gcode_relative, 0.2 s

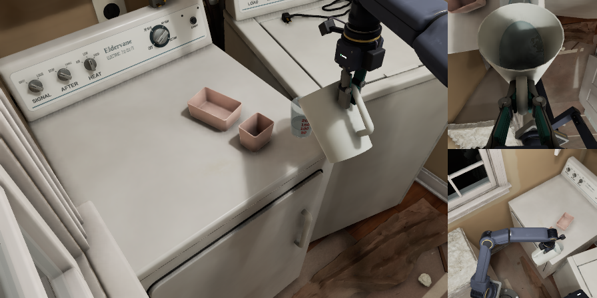R 411 -303 1118, -6 7 -100, -78 -62 0, 12. Camera 568 303 1618, 12 -65 -75, -99 -15 -3

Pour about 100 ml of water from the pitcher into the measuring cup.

G91 G1 X6.9 Y-6.7 Z7.0 A4.4 B3.4 C0.1 S0.4
